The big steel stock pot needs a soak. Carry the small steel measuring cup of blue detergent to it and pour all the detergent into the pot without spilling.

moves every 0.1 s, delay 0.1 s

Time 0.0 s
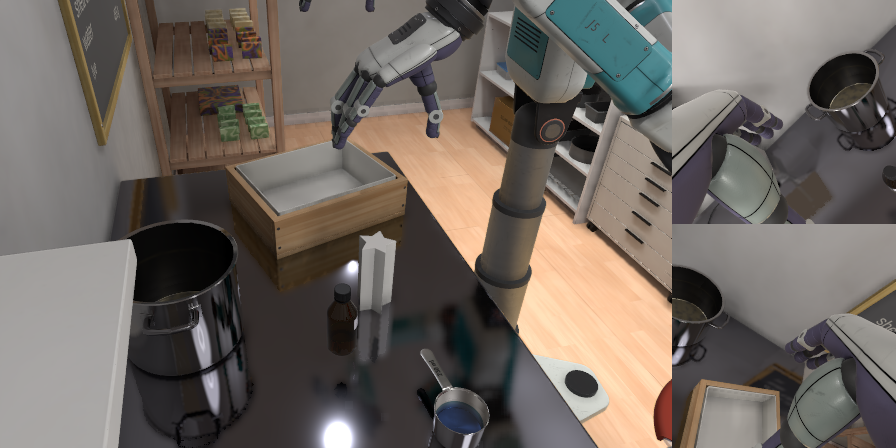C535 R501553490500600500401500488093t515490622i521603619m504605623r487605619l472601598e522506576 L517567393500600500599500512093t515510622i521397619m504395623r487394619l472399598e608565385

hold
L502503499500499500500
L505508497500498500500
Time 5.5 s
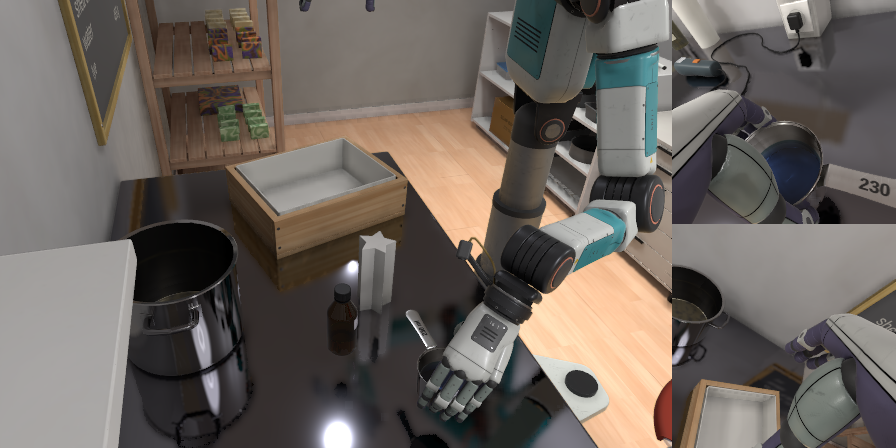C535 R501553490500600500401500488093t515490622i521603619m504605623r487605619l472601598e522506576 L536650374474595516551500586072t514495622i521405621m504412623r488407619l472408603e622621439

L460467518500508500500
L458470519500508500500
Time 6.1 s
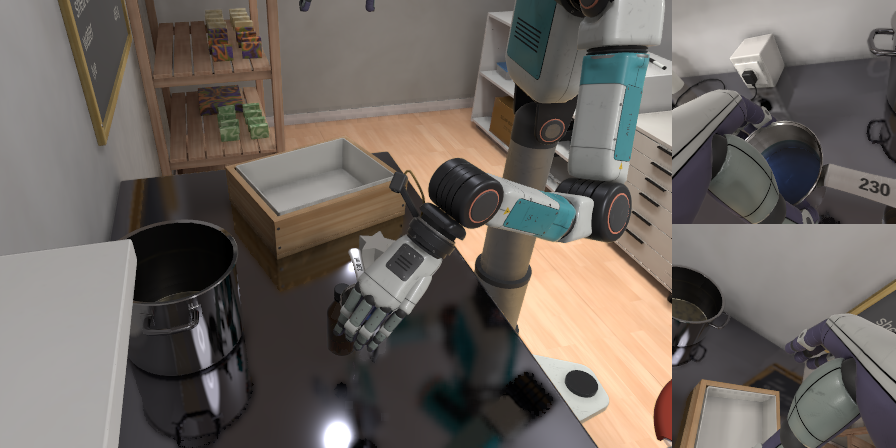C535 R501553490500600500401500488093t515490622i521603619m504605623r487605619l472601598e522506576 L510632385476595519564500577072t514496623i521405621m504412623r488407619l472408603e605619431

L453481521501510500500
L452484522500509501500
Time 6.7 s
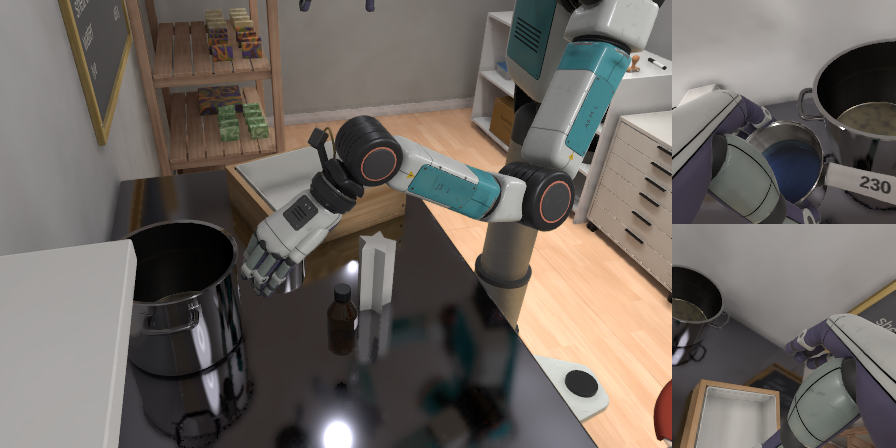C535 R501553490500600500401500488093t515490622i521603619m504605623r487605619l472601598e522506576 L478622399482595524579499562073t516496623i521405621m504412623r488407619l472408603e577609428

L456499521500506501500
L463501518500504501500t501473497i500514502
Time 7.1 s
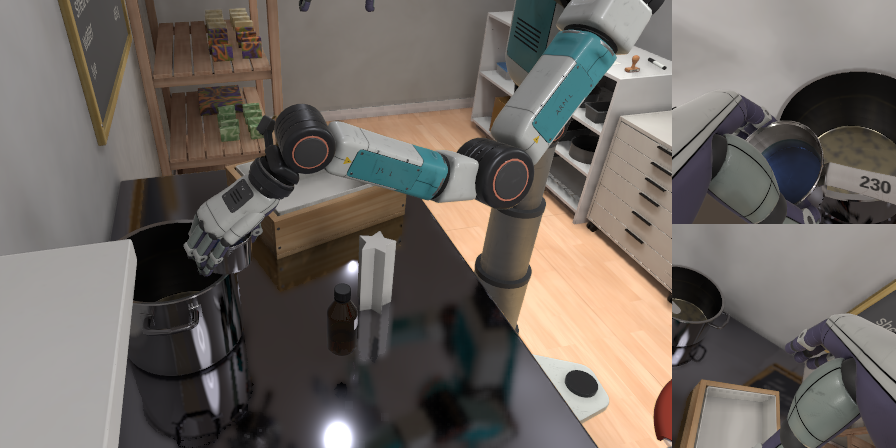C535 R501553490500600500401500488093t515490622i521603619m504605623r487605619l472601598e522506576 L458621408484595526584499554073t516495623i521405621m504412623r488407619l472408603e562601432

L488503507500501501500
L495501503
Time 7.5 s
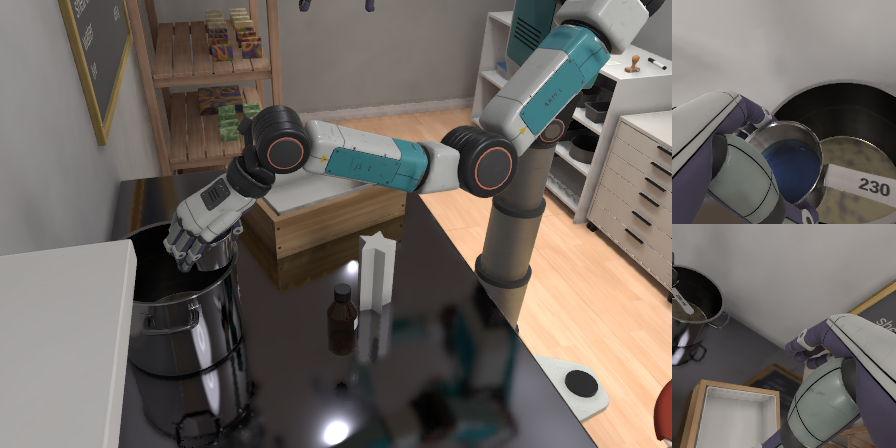C535 R501553490500600500401500488093t515490622i521603619m504605623r487605619l472601598e522506576 L452623411484595526585500552072t514495623i522405621m504411623r488407619l472408603e557598434

Lt504474497
hold
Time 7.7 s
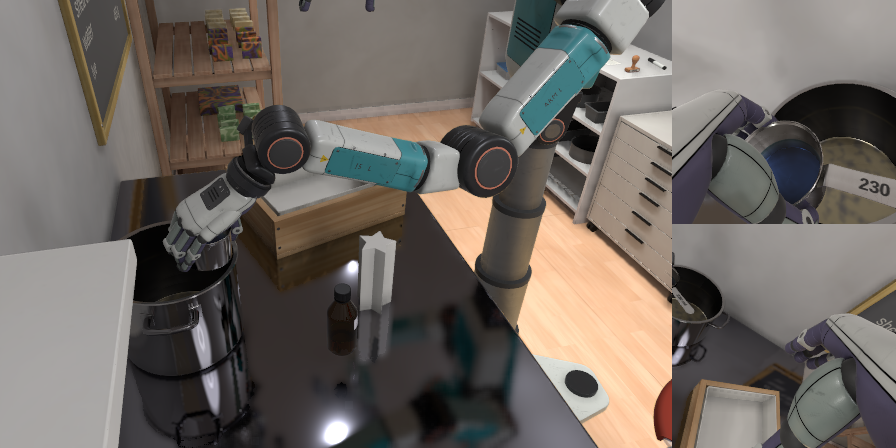C535 R501553490500600500401500488093t515490622i521603619m504605623r487605619l472601598e522506576 L452623411484595526585500553072t514495623i522405621m504411623r488407619l472408603e557598434

L500499500499501499500
L500498499497502497500
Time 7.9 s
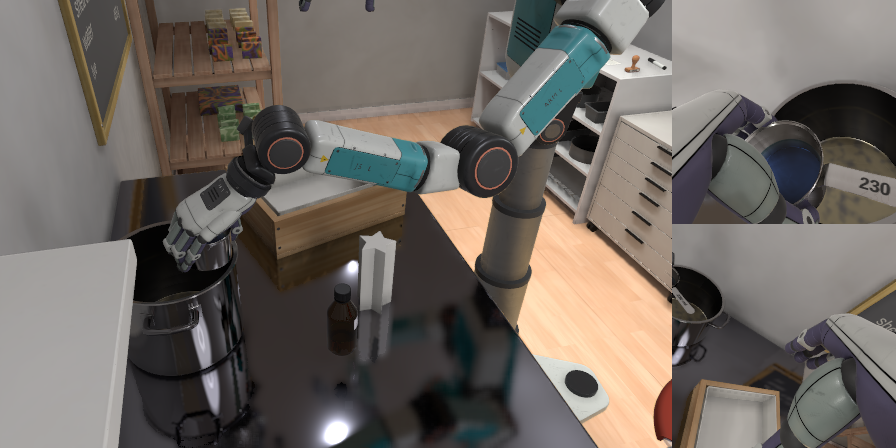C535 R501553490500600500401500488093t515490622i521603619m504605623r487605619l472601598e522506576 L452623411484595526585500553072t515495623i522405621m504411623r488407619l472408603e557598434

L499497498494504494500
L498496497491505492500
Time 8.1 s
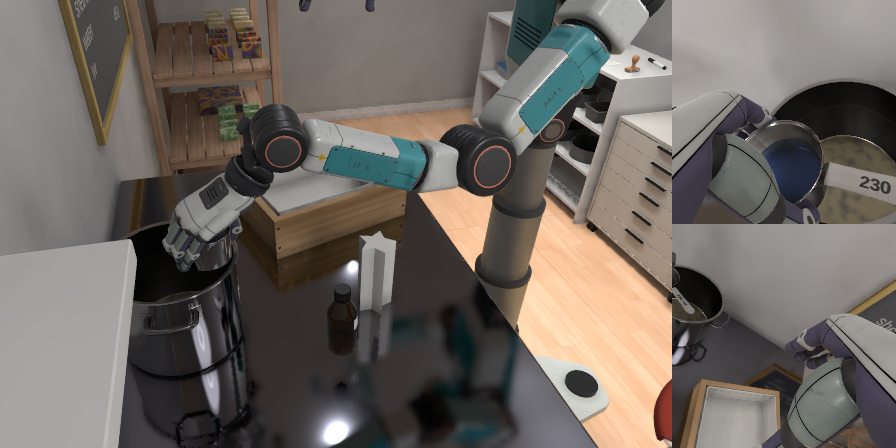C535 R501553490500600500401500488093t515490622i521603619m504605623r487605619l472601598e522506576 L452623410486596525586499551072t516495623i522404621m504411623r488407619l472408603e556597433

L498496498489506491500
L497495499488507490500
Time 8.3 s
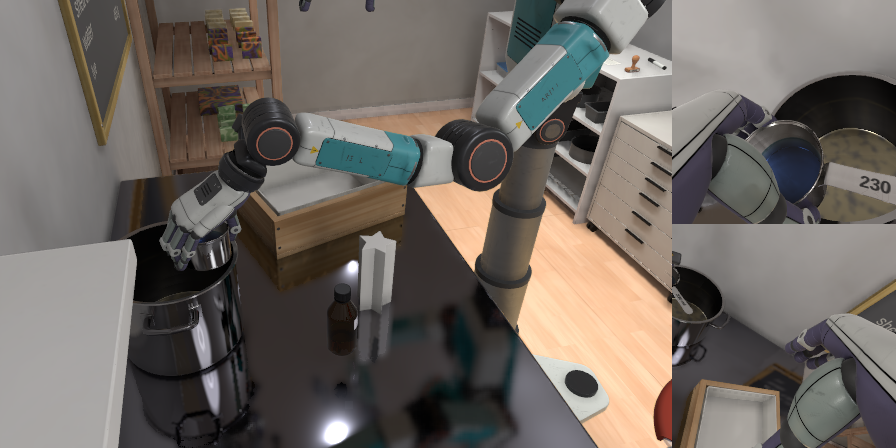C535 R501553490500600500401500488093t515490622i521603619m504605623r487605619l472601598e522506576 L451622409493598519588497548072t516495623i522404621m504411623r488407619l472408603e553594433

L497495498488508490500
L497495498487508490500
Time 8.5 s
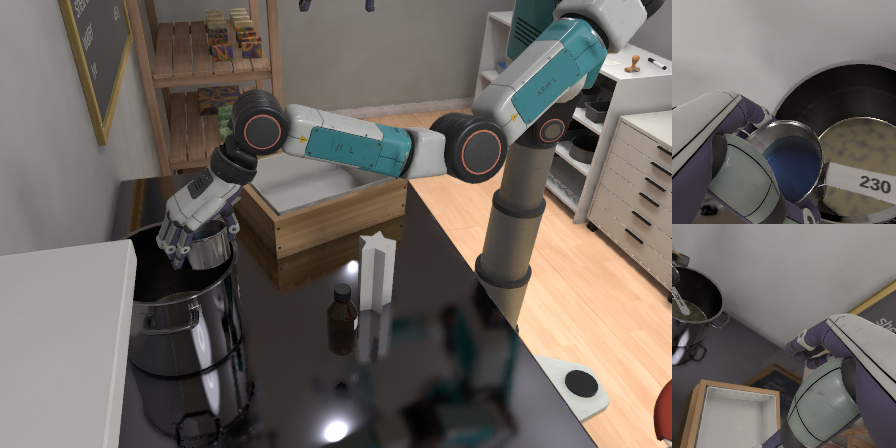C535 R501553490500600500401500488093t515490622i521603619m504605623r487605619l472601598e522506576 L451621409504600507590493542072t516495623i522404621m504411623r488407619l472408603e549589432

L497496499487508490500
L496496500487507491500
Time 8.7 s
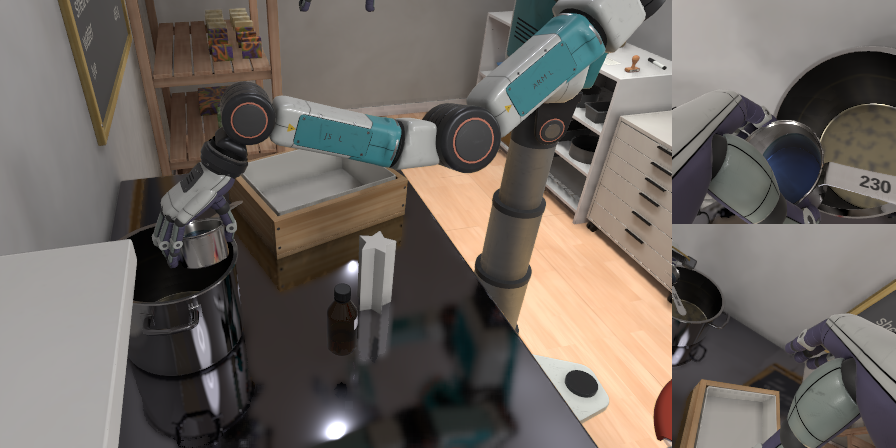C535 R501553490500600500401500488093t515490622i521603619m504605623r487605619l472601598e522506576 L451621408510600500592491539072t516495623i522404621m504411623r488407619l472408603e547587432

L496497500487507492500t501474498i498514502
L496497501487507493500
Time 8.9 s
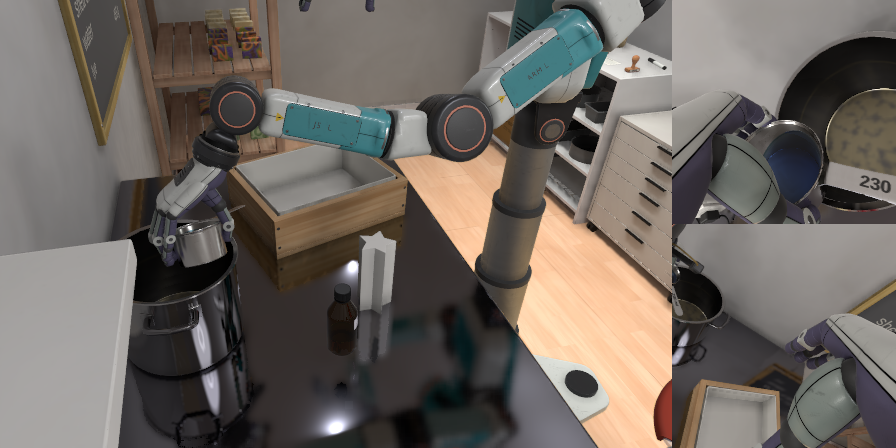C535 R501553490500600500401500488093t515490622i521603619m504605623r487605619l472601598e522506576 L450620407517598489593488535072t516495623i522404621m504411623r488407619l472408603e544583433

L497497501488507494500t501466493i499523502m500509499r500504500l501503501
L497497501489506494500r500507500l501506502
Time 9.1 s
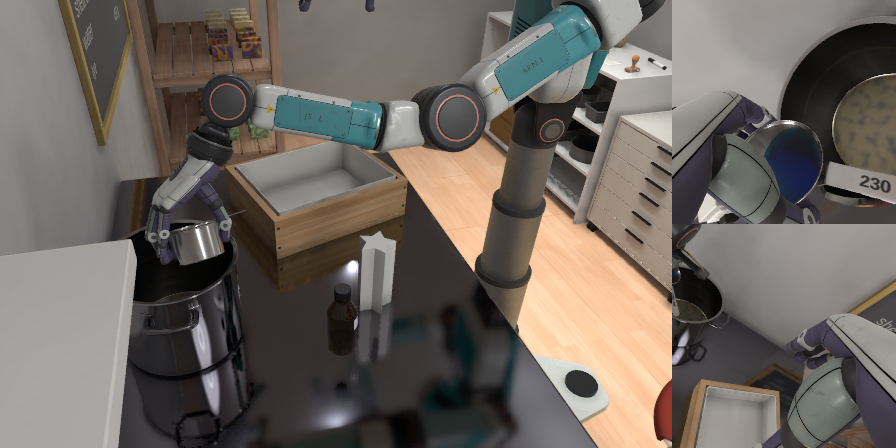C535 R501553490500600500401500488093t515490622i521603619m504605623r487605619l472601598e522506576 L449620407522595479594485531072t516495623i521404621m504411623r488407619l472408603e542580435

L497497501489506495500r500508500l501507502
L497497502489506495500
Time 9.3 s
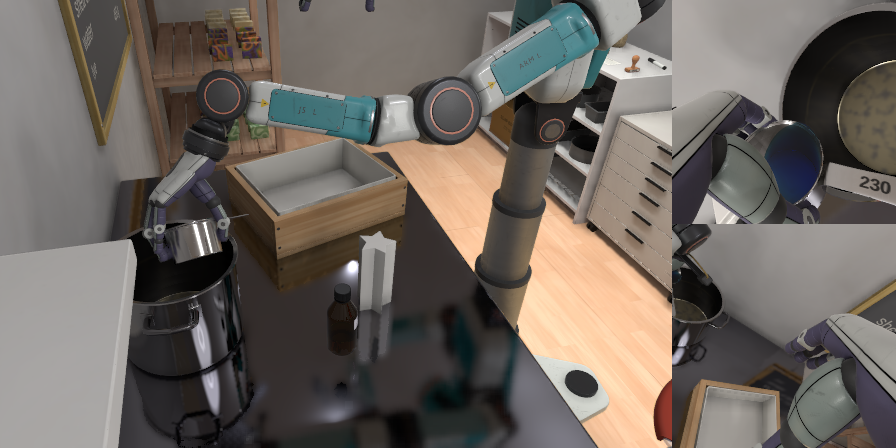C535 R501553490500600500401500488093t515490622i521603619m504605623r487605619l472601598e522506576 L448619407525592469595483528071t515495622i522406622m504413623r488410619l472410604e540579436

L497497502489505495500t502464493i499522501m500508499r500504500l500503501
L497496502489506495500
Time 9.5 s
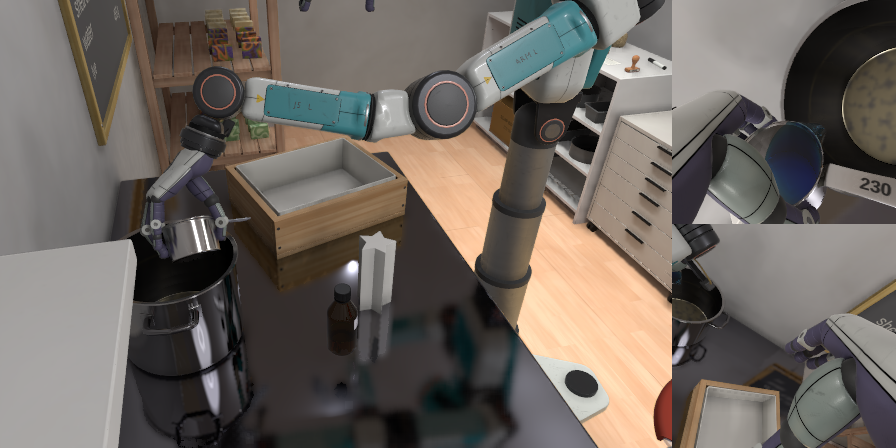C535 R501553490500600500401500488093t515490622i521603619m504605623r487605619l472601598e522506576 L448619407527588461595481525071t515495622i522407622m504413623r488415619l473414605e539577438

L497497503489506496500t502464493i499523502m500509499r500503500l500502501
L497497503488506496500
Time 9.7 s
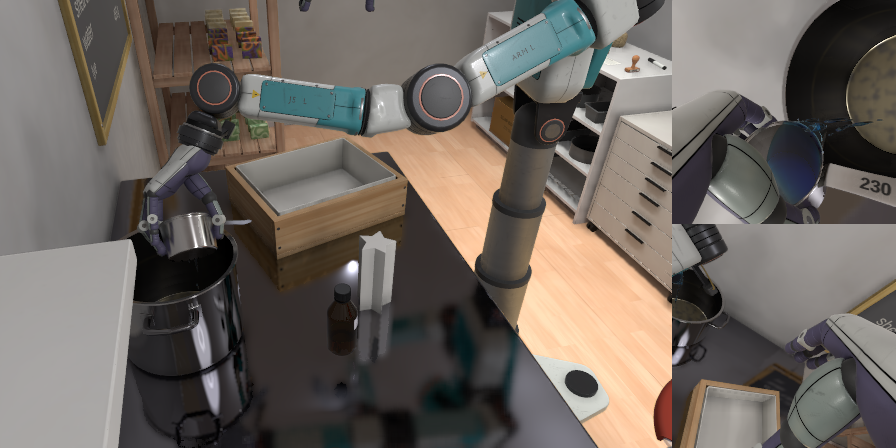C535 R501553490500600500401500488093t515490622i521603619m504605623r487605619l472601598e522506576 L447618407529583452595480522070t515495622i522408622m504413623r488417619l472415606e538576439

L497497503488506496500
L497497503489506497500t502462492m501510499
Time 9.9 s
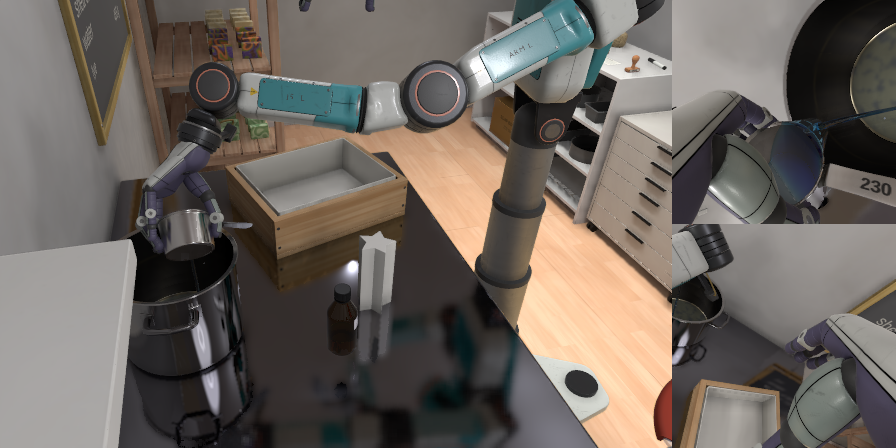C535 R501553490500600500401500488093t515490622i521603619m504605623r487605619l472601598e522506576 L446617407529577443596478520072t515496623i522404621m504414623r488418619l472416606e537576441

L497497504489505497500
L498498504488505497500
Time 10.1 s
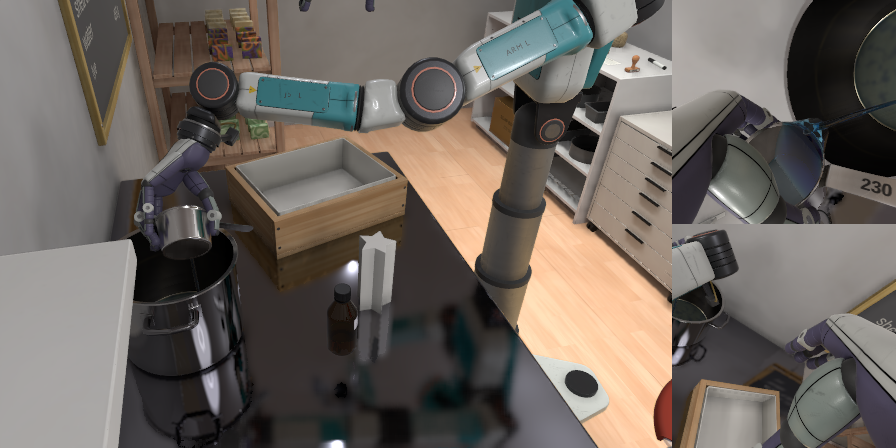C535 R501553490500600500401500488093t515490622i521603619m504605623r487605619l472601598e522506576 L445617407528571436596477517072t515496623i523404621m504414623r488418619l473417606e537576442

L498497503488506497500
L498498503488506497500
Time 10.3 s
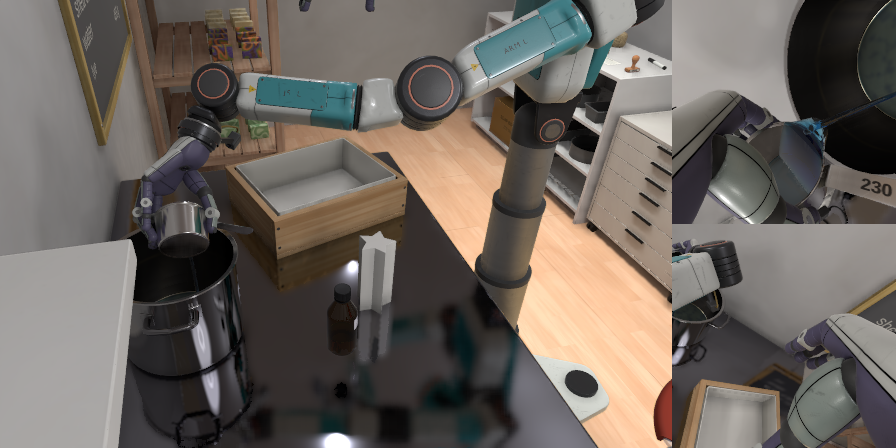C535 R501553490500600500401500488093t515490622i521603619m504605623r487605619l472601598e522506576 L445616408527564428596477516072t515496623i523404621m504414623r488418619l473417606e536576444

L498497504488506498500
L498498505488506498500
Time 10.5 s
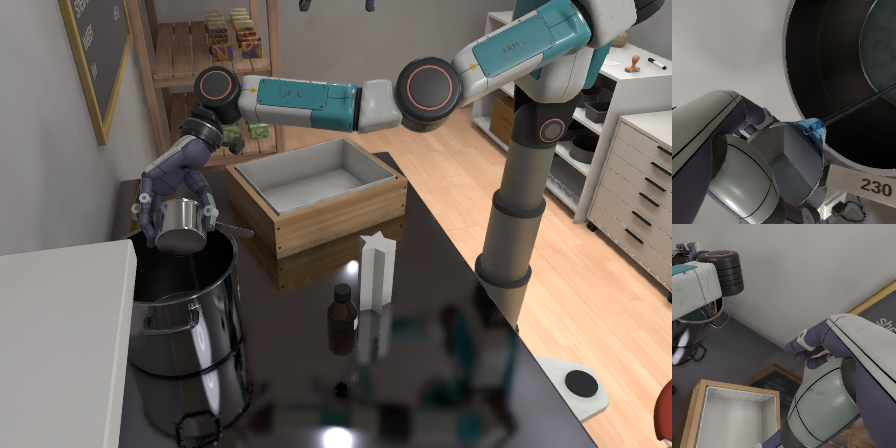C535 R501553490500600500401500488093t515490622i521603619m504605623r487605619l472601598e522506576 L444615408525556421596475513072t515496623i523404621m504414623r488418619l473417606e536577445

L498498505488506498500
L498498505487506498500
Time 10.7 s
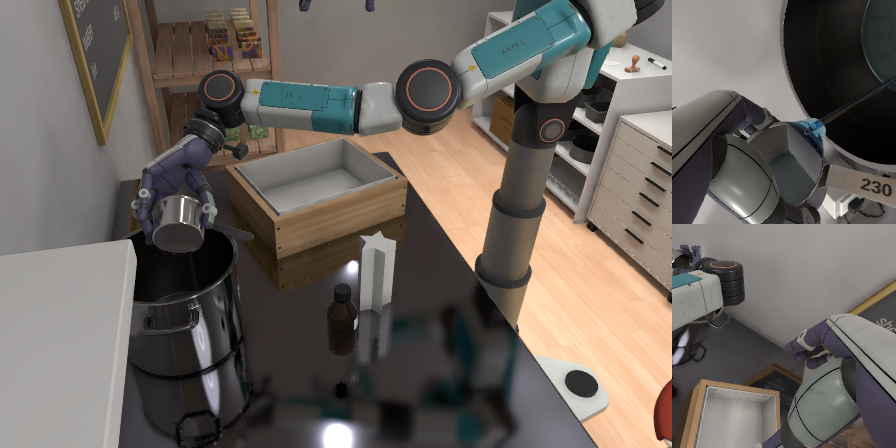C535 R501553490500600500401500488093t515490622i521603619m504605623r487605619l472601598e522506576 L443615409522548415596475511072t515496623i523404621m504414623r488418619l473417606e537578445

L499498505486506499500
L499499505486507499500
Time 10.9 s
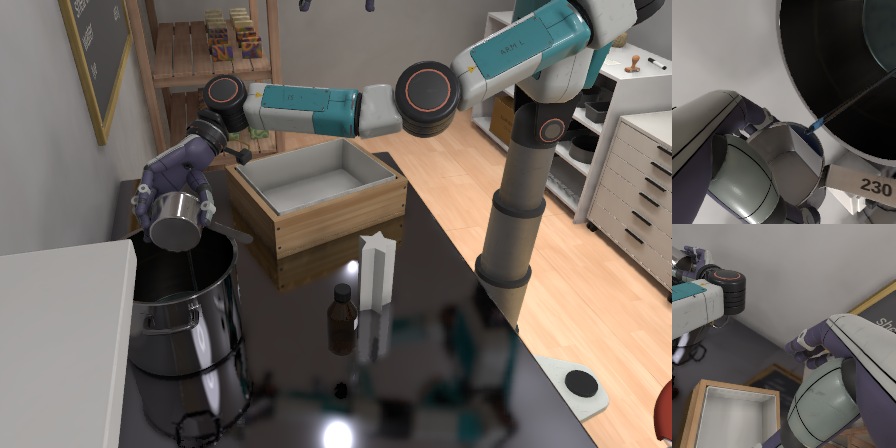C535 R501553490500600500401500488093t515490622i521603619m504605623r487605619l472601598e522506576 L442614410519539410596474509072t515496623i523404621m504414623r488418619l473417606e537579446

L499499504485507499500
L499498505485507500500
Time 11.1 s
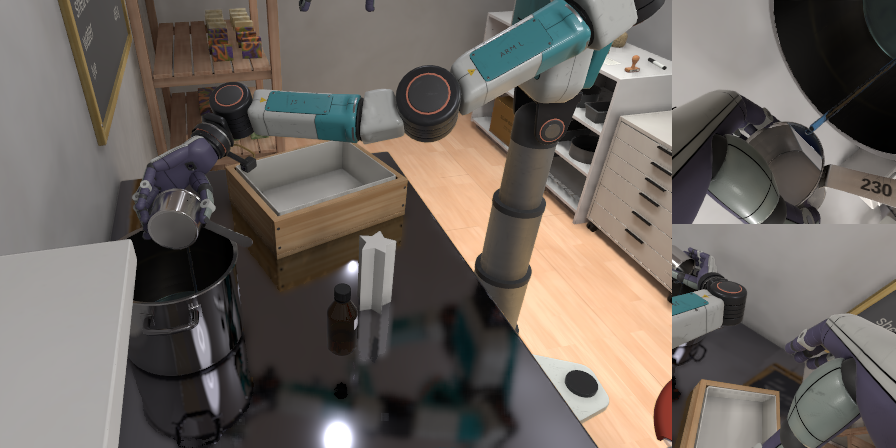C535 R501553490500600500401500488093t515490622i521603619m504605623r487605619l472601598e522506576 L442614411515529405596474507072t515496623i523404621m504414623r488418619l473417606e538581446

L499499506486507500500
L500500505487506500500
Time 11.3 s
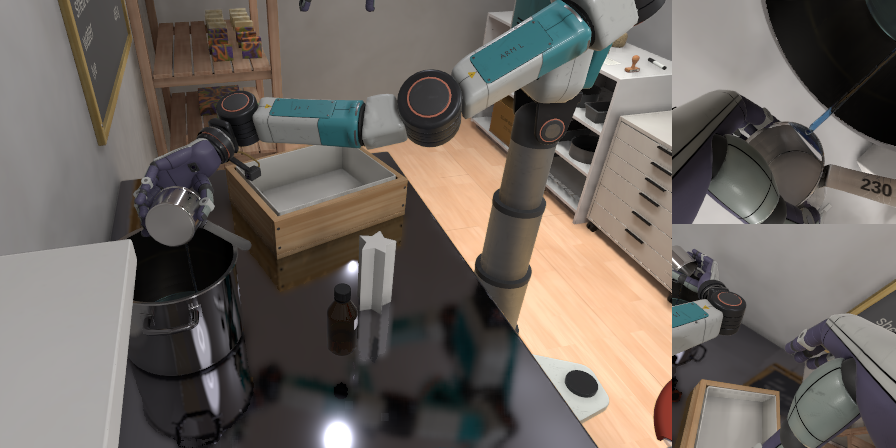C535 R501553490500600500401500488093t515490622i521603619m504605623r487605619l472601598e522506576 L441613412509518402597475505072t515496623i523404621m504414623r488418619l473417606e539583446

L500500503491504500500
L500500502494503500500
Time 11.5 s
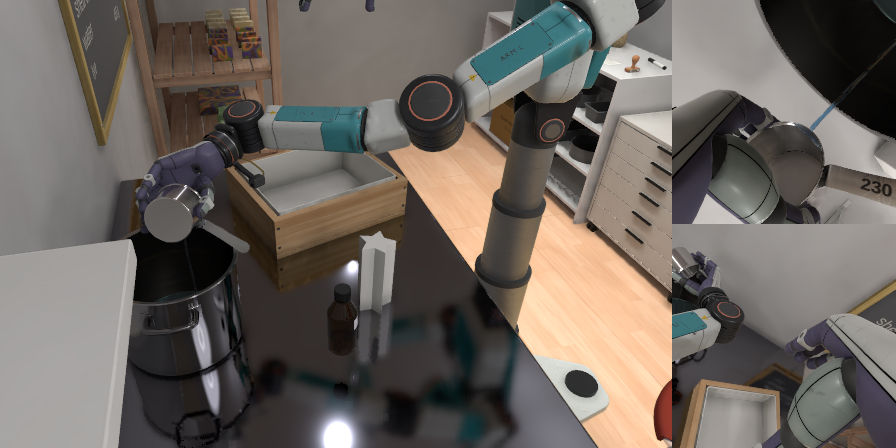C535 R501553490500600500401500488093t515490622i521603619m504605623r487605619l472601598e522506576 L441612413505508400597475503072t515496623i523404621m504414623r488418619l473417606e540585446

hold
hold
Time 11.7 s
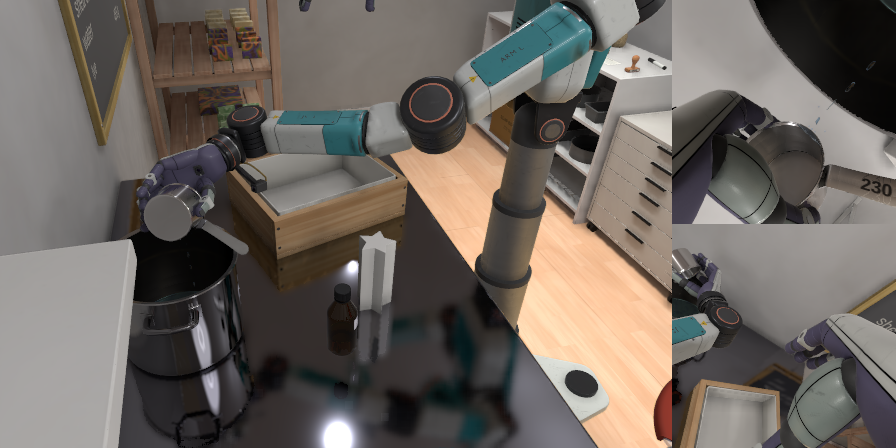C535 R501553490500600500401500488093t515490622i521603619m504605623r487605619l472601598e522506576 L441612413502503400597475501072t515496623i523404621m504414623r488418619l473417606e541585446

hold
hold
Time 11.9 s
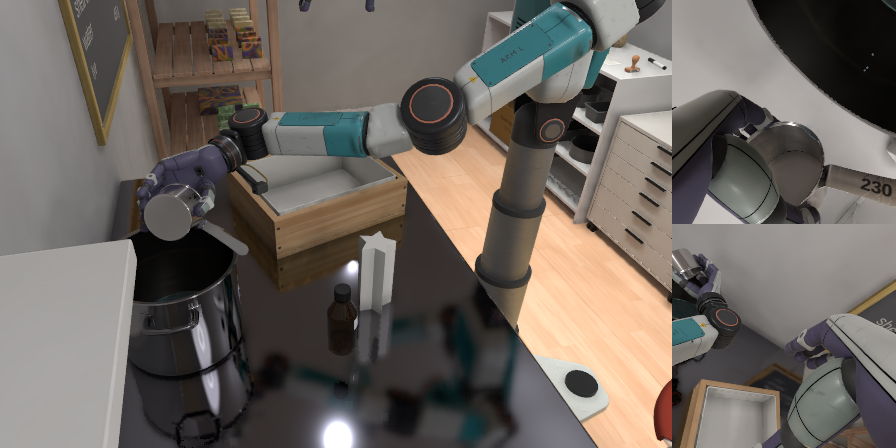C535 R501553490500600500401500488093t515490622i521603619m504605623r487605619l472601598e522506576 L441613413502502400597475501072t515496623i523404621m504414623r488418619l473417606e541586446

L501499500
L501498500
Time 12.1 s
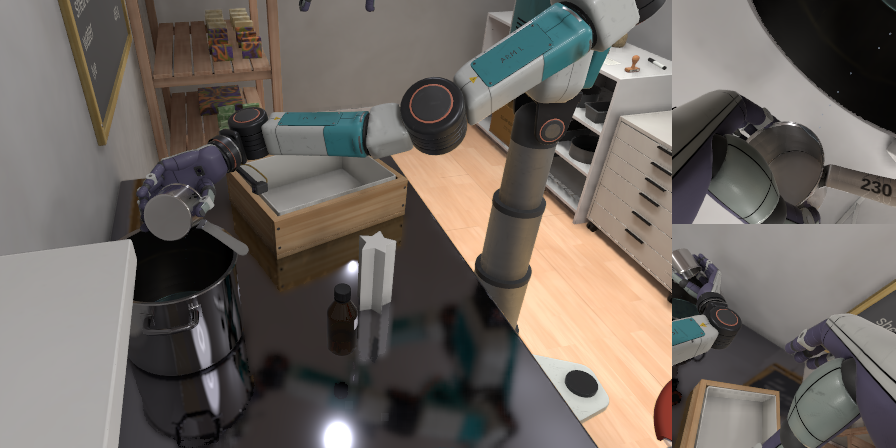C535 R501553490500600500401500488093t515490622i521603619m504605623r487605619l472601598e522506576 L441612413502503400597475501072t515496623i523404621m504414623r488418619l473417606e541586446

hold
L501499500
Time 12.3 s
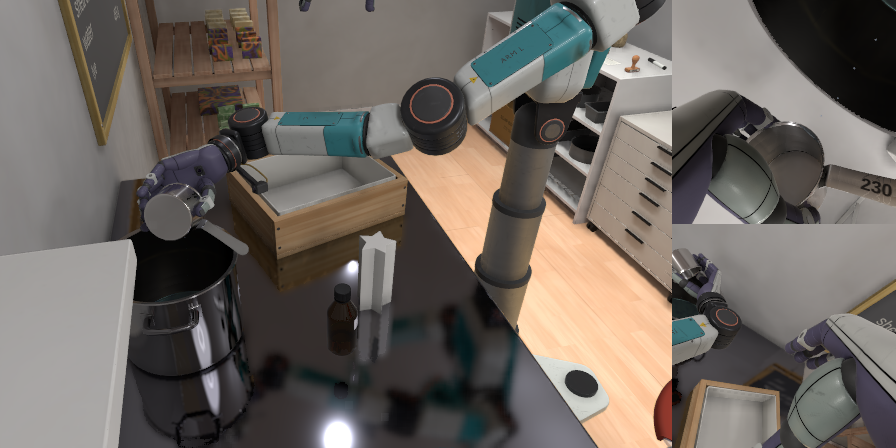C535 R501553490500600500401500488093t515490622i521603619m504605623r487605619l472601598e522506576 L441612413502503400597475501072t515496623i523404621m504414623r488418619l473417606e541586445

hold
hold
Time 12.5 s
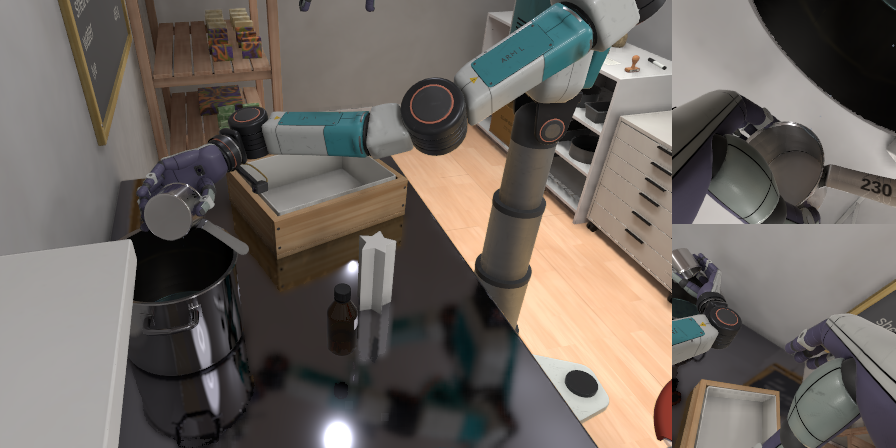C535 R501553490500600500401500488093t515490622i521603619m504605623r487605619l472601598e522506576 L441612413502503400597475501072t515496623i523404621m504414623r488418619l473417606e541586445

hold
L501499499502499500500
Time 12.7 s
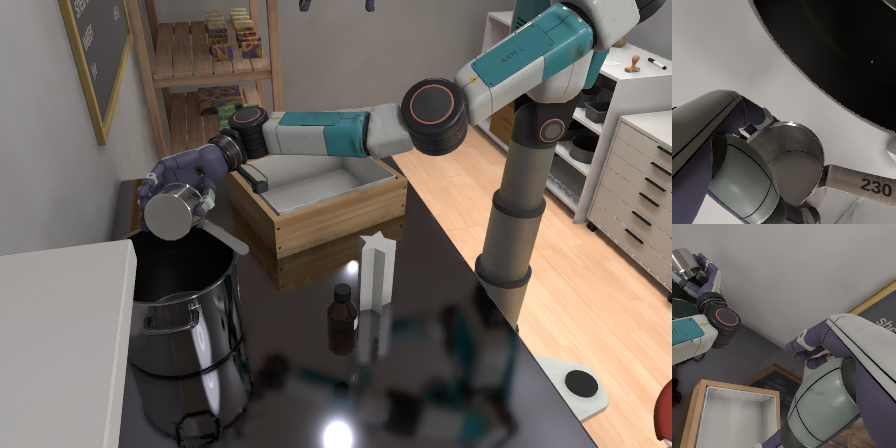C535 R501553490500600500401500488093t515490622i521603619m504605623r487605619l472601598e522506576 L441612413502503400597475501072t515496623i523404621m504414623r488418619l473417606e541586445

L501499498504498500500
L500499497508496500500
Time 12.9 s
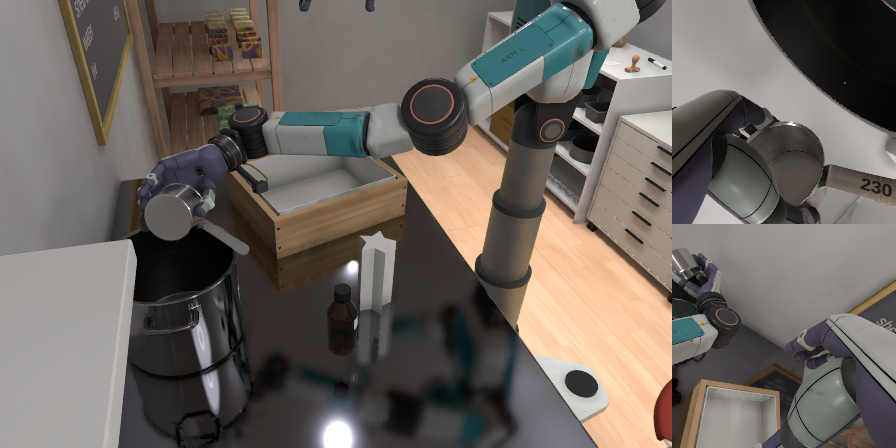C535 R501553490500600500401500488093t515490622i521603619m504605623r487605619l472601598e522506576 L441612413503504400597475502072t515496623i523404621m504414623r488418619l473417606e541586445

L501499496512494500500
L502499495514493500500
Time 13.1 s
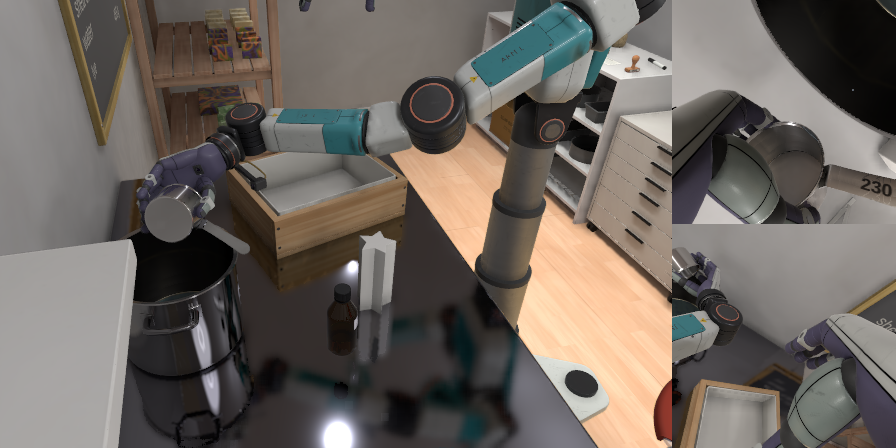C535 R501553490500600500401500488093t515490622i521603619m504605623r487605619l472601598e522506576 L441612412505509401597475503072t515496623i523404621m504414623r488418619l473417606e540585446

L502500495516492500500
L502500494517492501500
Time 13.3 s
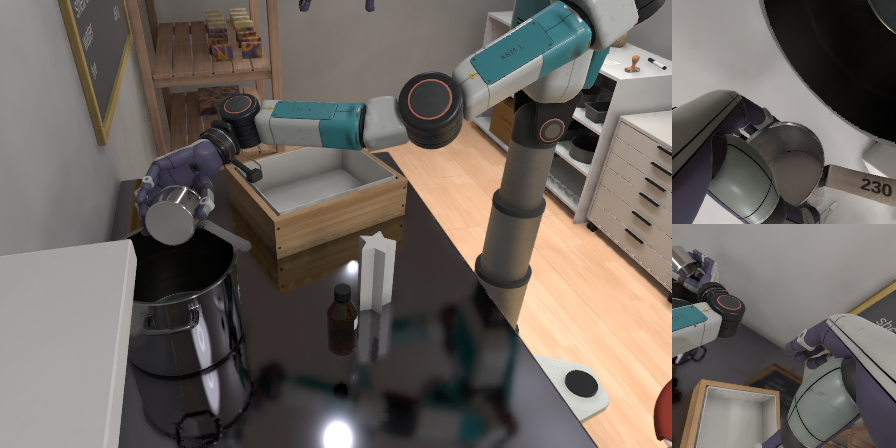C535 R501553490500600500401500488093t515490622i521603619m504605623r487605619l472601598e522506576 L442613411511520403597474505072t515496623i523404621m504414623r488418619l473417606e539583446

L503500494518492501500
L504500494517492502500
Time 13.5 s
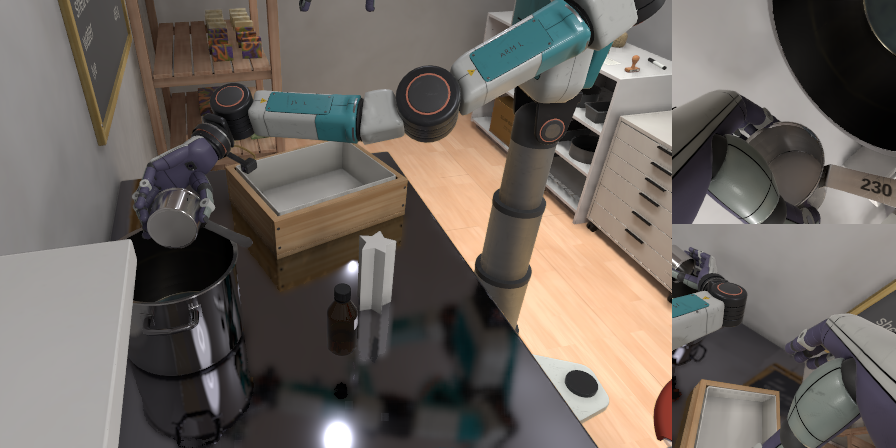C535 R501553490500600500401500488093t515490622i521603619m504605623r487605619l472601598e522506576 L442614410517533407596474508072t515496623i523404621m504414623r488418619l473417606e538581446

L504501495517492503500
L504502495517492503500
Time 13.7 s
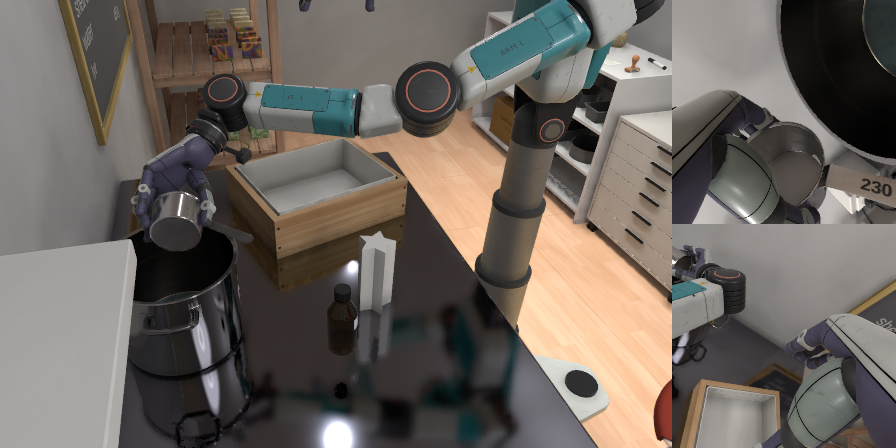C535 R501553490500600500401500488093t515490622i521603619m504605623r487605619l472601598e522506576 L443614409521545413596475511072t515496623i523404621m504414623r488418619l473417606e537579446

L504501495517492503500
L504501495517492504500
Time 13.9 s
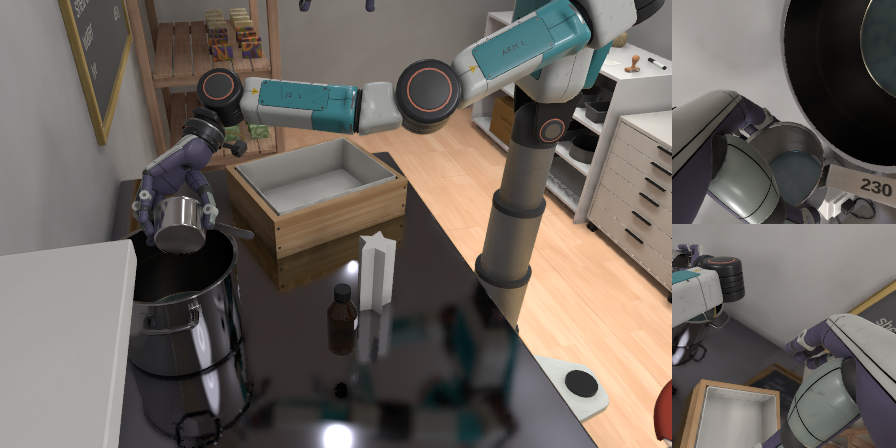C535 R501553490500600500401500488093t515490622i521603619m504605623r487605619l472601598e522506576 L444615408525557422596475513072t515496623i523404621m504414623r488418619l473417606e536577445

L505502496516492505500
L505502496516492505500
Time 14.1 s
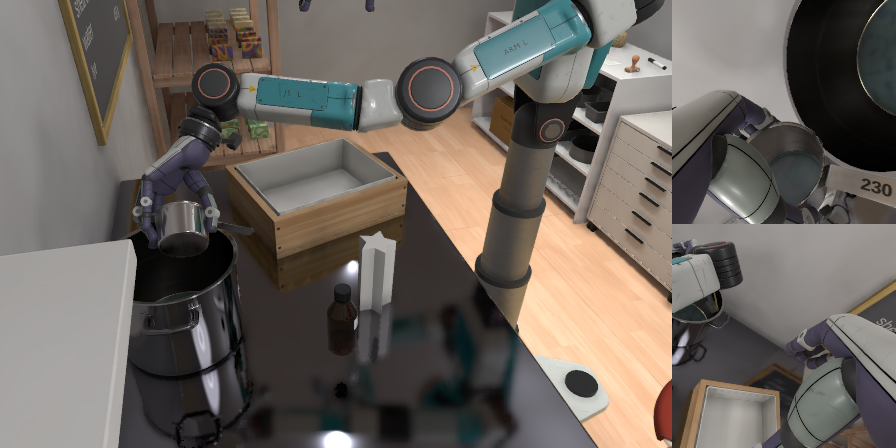C535 R501553490500600500401500488093t515490622i521603619m504605623r487605619l472601598e522506576 L445616407528567431596476516072t515496623i523404621m504414623r488418619l473417606e536576444

L506503496516492505500
L505502497516492506500
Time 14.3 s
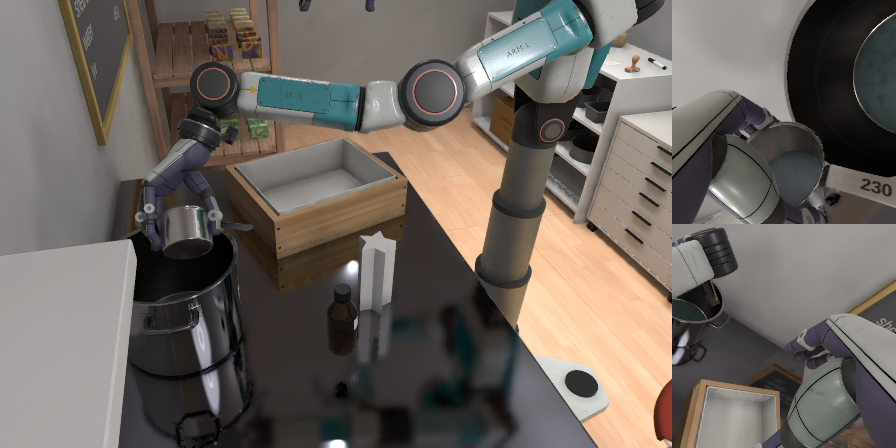C535 R501553490500600500401500488093t515490622i521603619m504605623r487605619l472601598e522506576 L446617407529576442596478519072t515496623i523404621m504414623r488418619l473417606e537576442

L505502498516492507500
L506501498515492507500
